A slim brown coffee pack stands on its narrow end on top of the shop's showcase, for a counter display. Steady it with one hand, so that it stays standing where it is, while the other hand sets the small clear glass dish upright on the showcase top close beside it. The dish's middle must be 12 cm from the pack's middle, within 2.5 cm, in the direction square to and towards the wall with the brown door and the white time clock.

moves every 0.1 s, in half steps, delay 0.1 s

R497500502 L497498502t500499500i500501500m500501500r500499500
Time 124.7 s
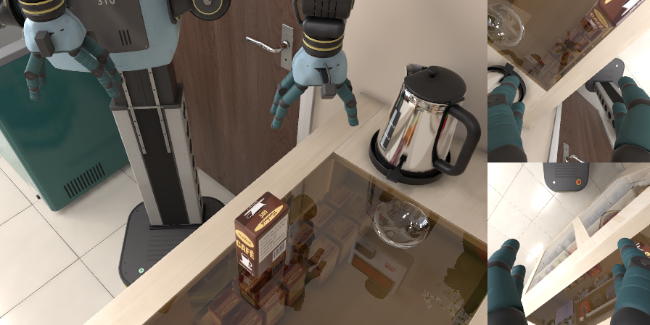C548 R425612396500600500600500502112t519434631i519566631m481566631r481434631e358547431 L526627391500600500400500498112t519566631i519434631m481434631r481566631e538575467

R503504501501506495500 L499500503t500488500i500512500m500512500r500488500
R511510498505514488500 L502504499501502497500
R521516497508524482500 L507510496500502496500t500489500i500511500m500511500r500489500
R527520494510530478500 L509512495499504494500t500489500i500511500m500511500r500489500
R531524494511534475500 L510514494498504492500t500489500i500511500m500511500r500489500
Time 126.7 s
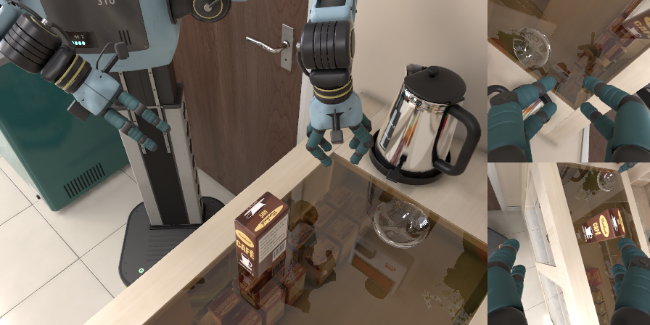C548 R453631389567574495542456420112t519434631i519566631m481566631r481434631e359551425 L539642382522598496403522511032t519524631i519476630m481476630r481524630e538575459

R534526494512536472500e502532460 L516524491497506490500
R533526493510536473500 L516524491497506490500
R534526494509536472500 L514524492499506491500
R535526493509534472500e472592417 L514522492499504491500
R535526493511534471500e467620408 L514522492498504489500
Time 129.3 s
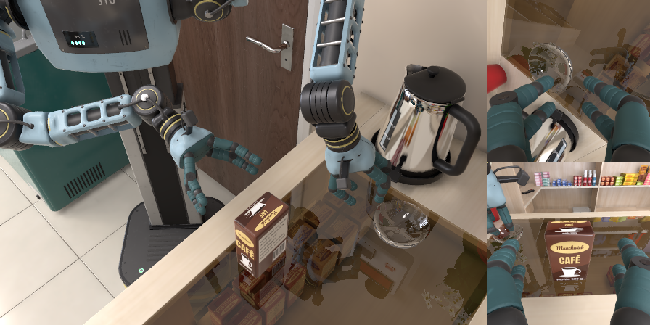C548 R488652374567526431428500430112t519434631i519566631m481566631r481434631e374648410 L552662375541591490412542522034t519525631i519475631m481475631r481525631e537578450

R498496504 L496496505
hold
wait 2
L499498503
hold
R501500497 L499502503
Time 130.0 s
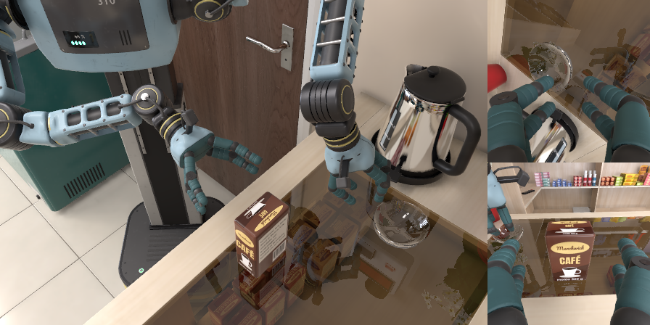C548 R488652374567526431428500430112t519434631i519566631m481566631r481434631e375648410 L552662376541591490412542522034t519525631i519475631m481475631r481525631e537578450

R510508485e511506507 L505520501
R521516469 L515540498
R531522459 L522556494
R538522455500498500500 L525562495
R538518457 L523558496
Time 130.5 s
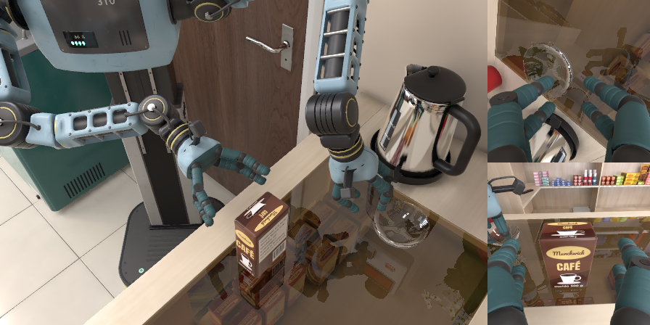C548 R492655368567526431428500430112t519434631i519566631m481566631r481434631e378648411 L555669375541591490412542522034t519525631i519475631m481475631r481525631e538581448

R534514464 L521552497499500498500
R529510470 L517542497
R525508476e535480505 L513536499
R519506482e531478501 L511528498
R515504487e524478498 L509522499
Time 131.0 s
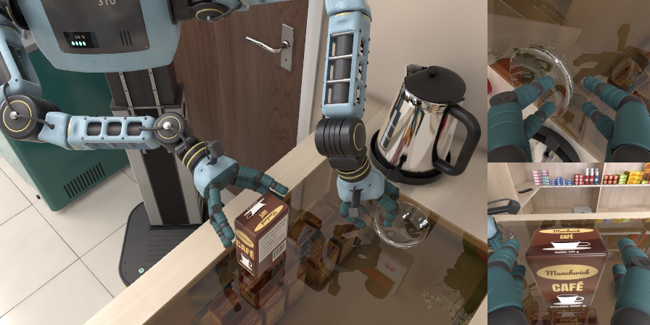C548 R500658360568526431429500430112t519434631i519566631m481566631r481434631e386645413 L559680374541591490412542521034t519525631i519475631m481475631r481525631e538586443

R507502492e515484498
hold
L498498504
hold
hold
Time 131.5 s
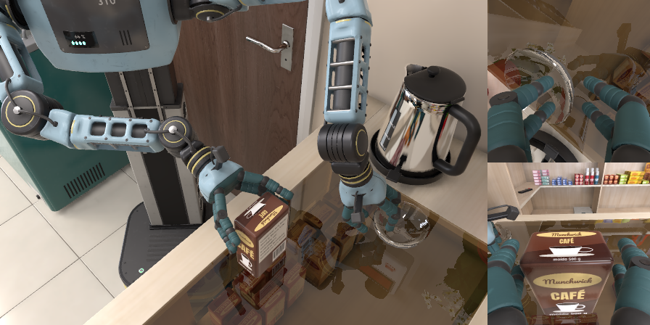C548 R501659358568526431429500430112t519434631i519566631m481566631r481434631e389642412 L561682373541591490412543521034t519525631i519475631m481475631r481525631e538587441

Rt500505500i500495500m500495500r500505500 Lt500495500i500505500m500505500r500495500
hold
Rt500505500 Lt500495500i500506500m500506500r500494500
Rt500504500i500496500m500496500r500504500 Lt500495500i500506500m500506500r500494500
Rt500505500i500496500m500496500r500504500 Lt500495500i500506500m500505500r500495500
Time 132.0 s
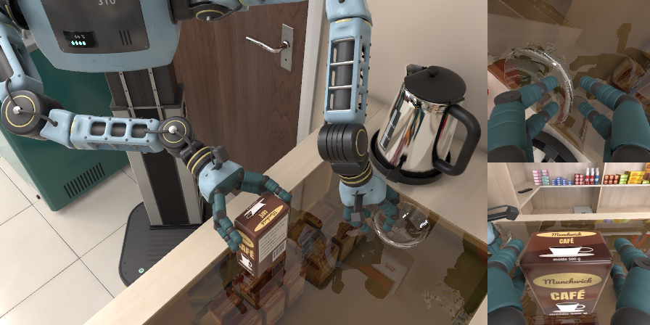C548 R502659358568526431429500430105t519440631i519561631m481561631r481439631e389642412 L561682373541591490412543521023t519520631i519480631m481480631r481520631e538587441

Rt500504500i500496500m500496500r500504500 Lt500495500i500506500m500506500r500494500
Rt500504500i500496500m500496500r500504500 Lt500495500i500506500m500506500r500494500
Rt500504500i500496500m500496500r500504500 Lt500495500i500506500m500506500r500494500
Rt500502500i500496500m500496500r500504500 Lt500495500i500506500m500506500r500494500
Rt500499500i500496500m500496500r500504500 Lt500495500i500506500m500506500r500494500
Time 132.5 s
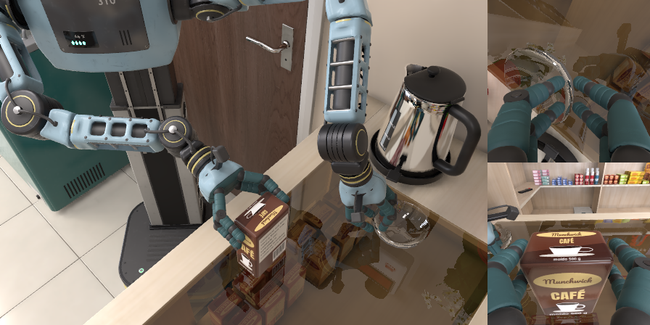C548 R502659358568526431429500430093t519446631i519555631m481555631r481445631e389642412 L561682373541591490412543521007t519512631i519489631m481488631r481512631e538587441

Ri500496500m500496500r500504500 Lt500499500i500506500m500501500r500494500
Ri500496500m500496500r500499500 Lt500499499i500502499m500503499r500498499
Ri500496500m500496500 Lt500496498i500507497m500508497r500494497
Ri500496500m500501500 Lt500493497i500509495m500512495r500491495
Ri500496500
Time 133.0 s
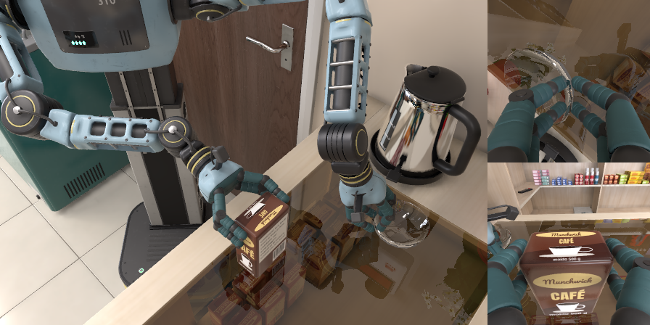C548 R501659358568526431429500430089t519444631i519550631m481550631r481445631e389642412 L561682373541591490412543522001t519510631i519492631m481490632r481508631e538587441

Rt500502500i500497500m500497500r500504500
Rt500506501i500492501m500490501r500510502 Lm500509496
Rt500510501i500486500m500484500r500515501
Ri500485500r500515501
Rr500514501
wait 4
L498496504
R496496505
hold
hold
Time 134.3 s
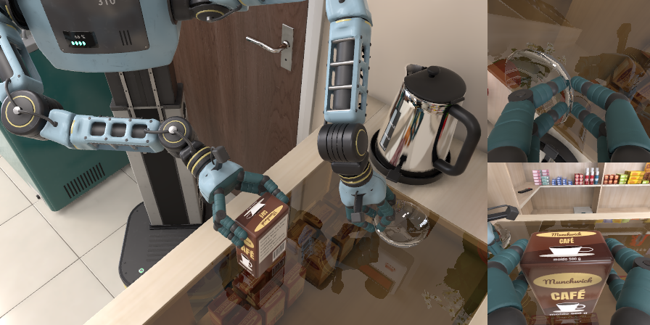C548 R501659358568526431429500430085t519447631i519549631m481549631r481447631e389642412 L561682373541591490412542522000t519509631i519492631m481491631r481508631e538587441

hold
L494482506500504500500
L491468508500508500500
L483460515499518498500
L477460520499528498500
L466462525499536498500i500510496m500510495r500491496
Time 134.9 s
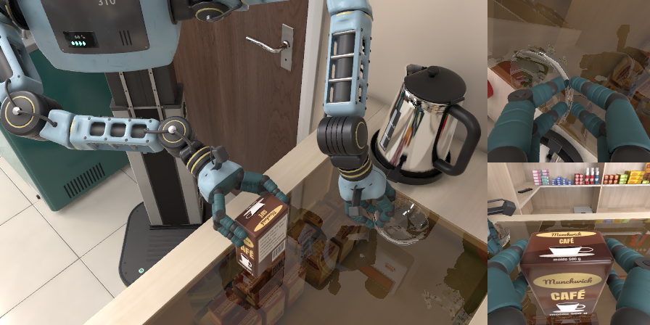C548 R501659358568526431429500430085t519447631i519549631m481549631r481447631e388642412 L559678374541591488413542526001t519509630i519492631m481491631r481508631e539586445

L456468528499540498500t500494498i500511495m500512494r500489495
L450476529499542498500t500493497i500512494m500513493r500488494
L448482530499542498500i500513493
L447486528499542498500
L450488529499542498500i500513494m500513494
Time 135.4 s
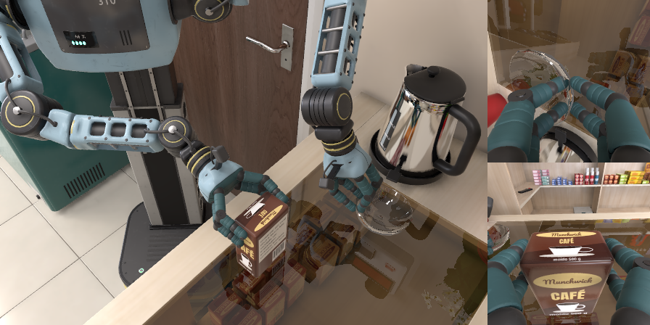C548 R501659358568526431429500430085t519447631i519549631m481549631r481447631e388642412 L551672379536590475425544550000t519508630i519492631m481491631r481508630e540580456

L450492529497542499500
L452494528497544499500
L451498526497544499500
L452498525499542498500
L451502524499542498500
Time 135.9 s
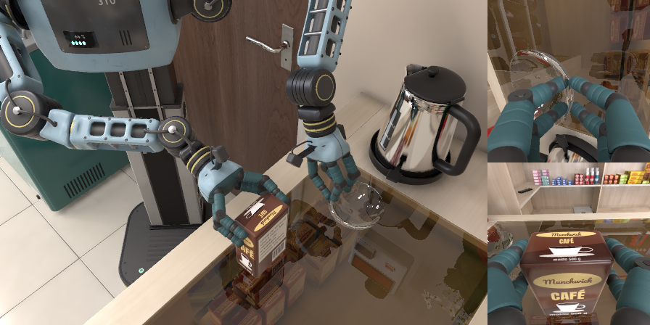C548 R501659358568526431429500430085t519447631i519548631m481549631r481447631e389642412 L540671384527589463446546570000t519508630i519492631m481491631r481508630e537573463

L453504523499542498500
L455508522499544498500
L456510521497544499500
L457516518497542499500
L463520517497540499500
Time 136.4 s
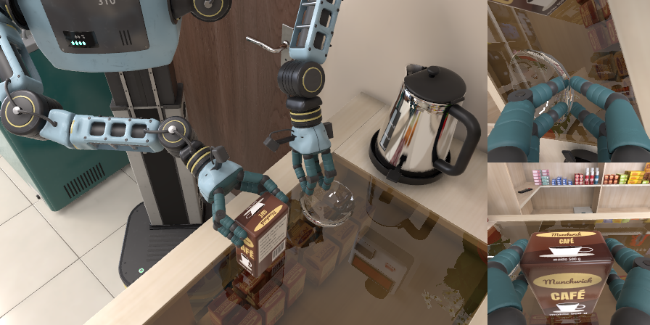C548 R501659358568526431429500430085t519447631i519548631m481549631r481447631e389642412 L531672388516588456469547583000t519508630i519492631m481491631r481508630e535570466

L469524514499534498500
L477526511499530498500
L483530507499522498500
L490532506500516500500
L491530505
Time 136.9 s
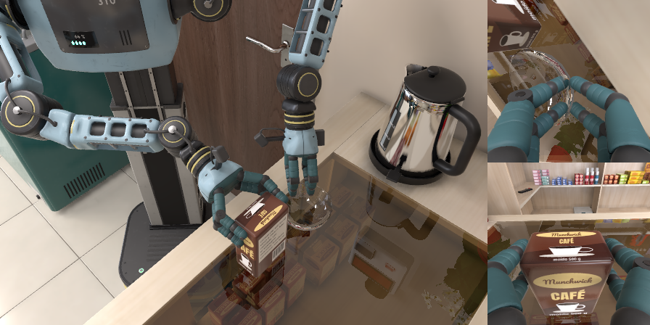C548 R501659358568526431429500430085t519447631i519548631m481549631r481447631e389642412 L524679390503588452495548588000t519508630i519492631m481491631r481508630e537573466

L494524506498504501500
L496514505
hold
hold
hold
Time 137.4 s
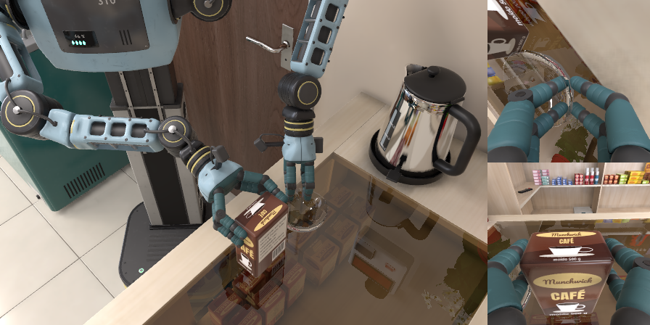C548 R501659359568526431429500430085t518447631i519548631m481549631r481447631e389642412 L523683391501587451498549587000t519508630i519492631m481492631r481508630e539578466

L498498501
hold
hold
R498498504
Lt500495498i500511495m500511495r500490496
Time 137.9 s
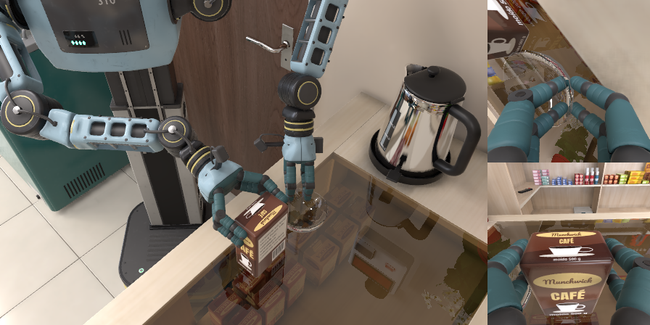C548 R501659358568526431429500430085t518447631i519548631m481549631r481447631e389642412 L523683391501587451498549587000t519508630i519492631m481492631r481508630e539578466

Lt500498499i500505498m500505498r500496498
Lt500501500i500499500m500499500r500501500
Lt500503500i500497500m500497500r500503500
Lt500504500i500495500m500495500r500504500
Lt500511500i500488500m500489500r500511500
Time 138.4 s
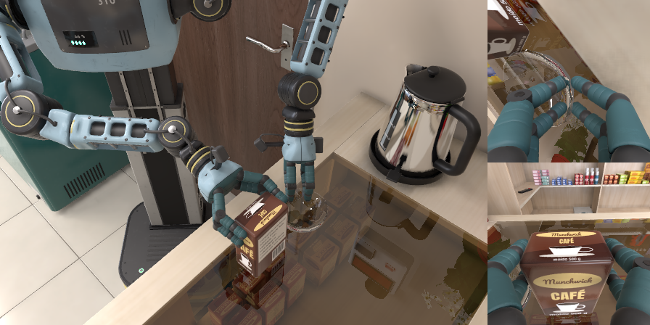C548 R501659358568526431429500430085t518447631i519548631m481549631r481447631e389642412 L523683391501587451498549587002t519510631i519491631m481491631r481509631e539578466

Lt500508501i500488500m500489500r500509501
Li500491500m500492500r500507500
Lt500502500i500497500m500498500
Li500501500
L498498504
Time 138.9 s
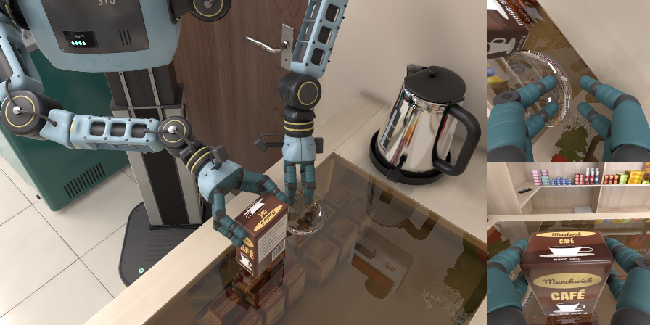C548 R501659358568526431429500430085t519447631i519549631m481549631r481447631e389642412 L523683391501587451498549587025t519520631i519478631m481479631r481520631e539578465

L497484511
L497464523
L501444530507494500500
L504432530515488503500e409378458
L502436524520486502500e387376434
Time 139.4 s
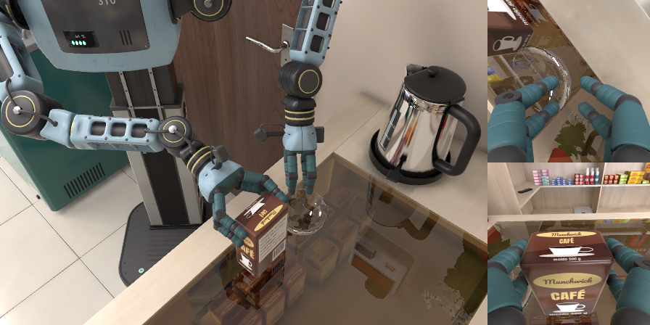C548 R501659358568526431429500430085t519447631i519549631m481549631r481447631e389642412 L523678393501588452497548588024t519520631i519480631m481480631r481520631e535571467

L505444509519484501500
L504452500516486500500e461464500
L507456500517486502500
L512450505520482507500e532526560
L514442504523480508500e537532555
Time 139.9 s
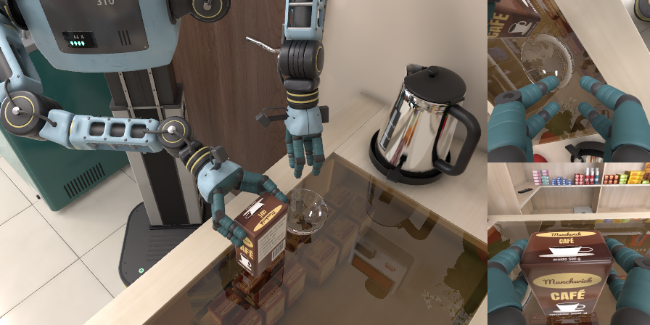C548 R501659358568526431429500430085t519447631i519548631m481549631r481447631e389642412 L526665396506594467485534593024t519520631i519480631m481480631r481520631e521554463

L513442499524480505500e534532538
L511448498521484504500e528530521
L506466499514490501500e518520508
hold
hold
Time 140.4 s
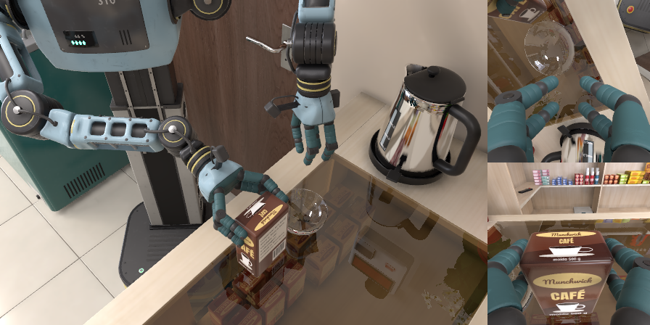C548 R501659359568526431429500430085t519447631i519548631m481549631r481447631e389642412 L529656396505598481473520594024t519520631i519480631m481480631r481520631e527560471

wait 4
L497500502
hold
hold
hold
Rt500505501i500490501m500490501r500509501 Lt500508500i500492500m500492500r500508500
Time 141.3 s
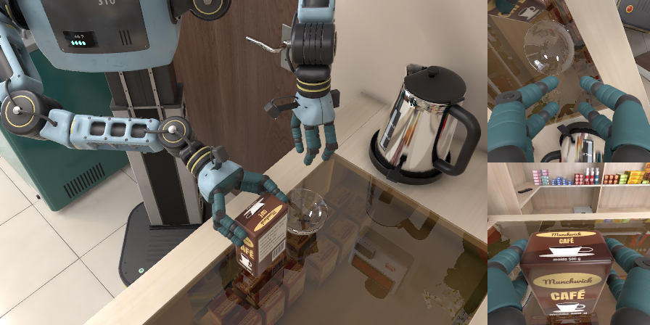C548 R501659358568526431429500430085t519447631i519548631m481549631r481447631e389642412 L529655396506598482473519594024t519520631i519480631m481480631r481520631e527561471

Rt500501500i500497500m500497500r500503500 Lt500520500i500480500m500480500r500519500
Rt500499500i500501500m500501500r500499500 Lt500521500i500478500m500478500r500521500
Rt500497500i500503500m500503500r500497500 Lm500484500r500516500
Rt500495500i500506500m500506500r500495500
Rt500489500i500518499m500518499r500488500
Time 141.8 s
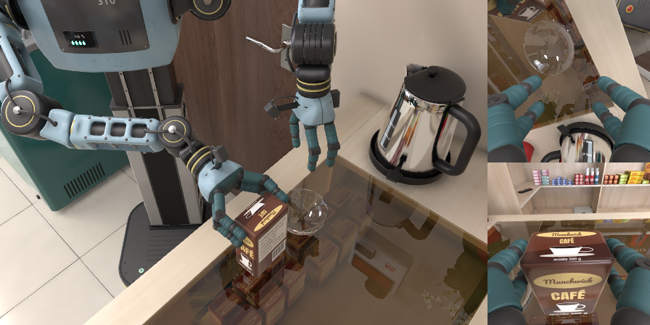C548 R501659358568526431429500430091t519444631i519551631m481551631r481445631e389642412 L529655396506598482473519594066t519542631i519459631m481459631r481540631e527561471

Ri500516500m500515500r500490500
Ri500510500m500510500
Rm500502500
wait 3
R494496506
R482492517e486516504
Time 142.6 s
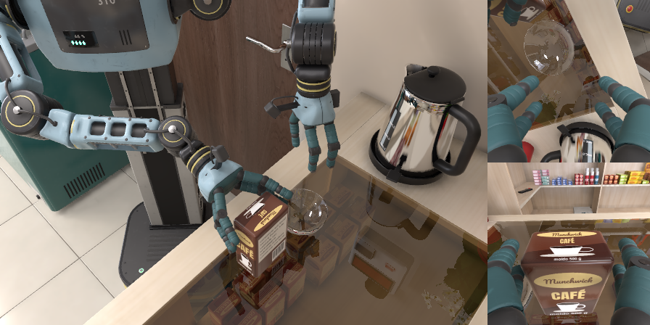C548 R501659359568526431429500430112t519434631i519567631m481566631r481434631e389642412 L529655396506598482473519594069t519543631i519457631m481457631r481543631e527561471

R470488531e472530507
R454480545
R444474555e448542510
R438468561e448544514
R440464560
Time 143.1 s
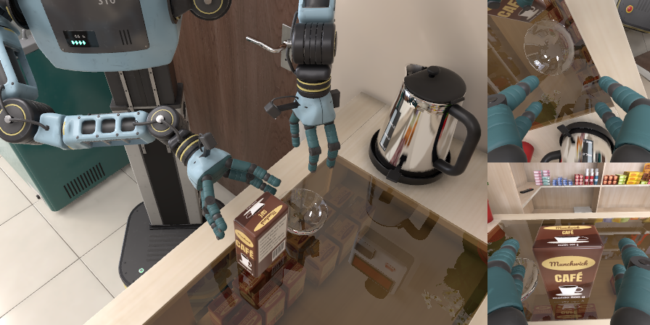C548 R495656365568526431429500430112t519434631i519567631m481566631r481434631e381648413 L529655396506598482473519594069t519543631i519457631m481457631r481543631e527560471

R448462553
R458464543
R474476527
hold
hold
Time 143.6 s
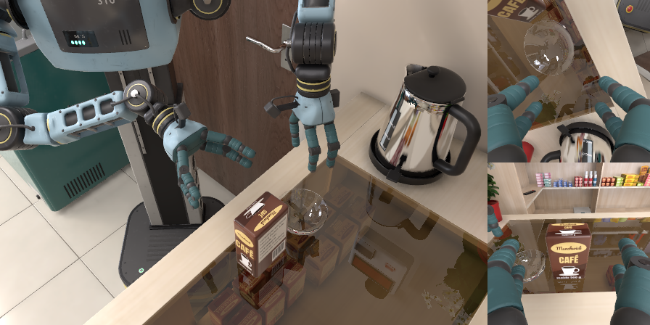C548 R484649376568526432429500430112t519434631i519567631m481566631r481434631e373654415 L529655396506598482473519594069t519543631i519457631m481457631r481543631e527561471

R497498502
hold
hold
hold
hold
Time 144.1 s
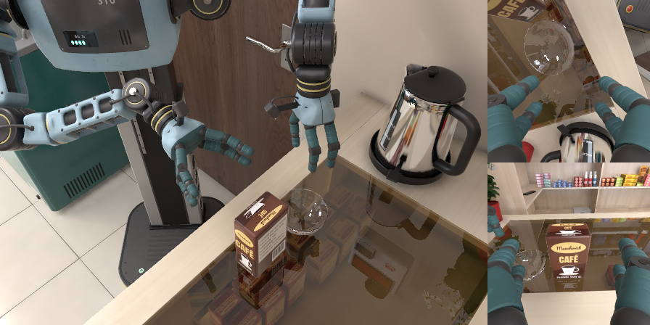C548 R484649376568526431429500430112t519434631i519567631m481566631r481434631e372654415 L529655396506598482473519594069t519543631i519457631m481457631r481543631e527561471

hold
hold
hold
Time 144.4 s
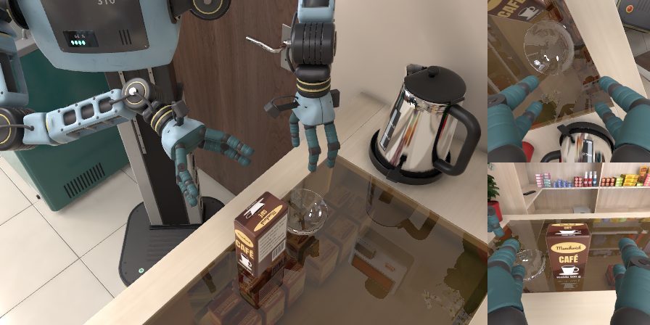C548 R484649376568526431429500430112t519434631i519567631m481566631r481434631e372654415 L529655396506598482473519594069t519543631i519457631m481457631r481543631e527561471

hold
hold
hold
hold
hold
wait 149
done
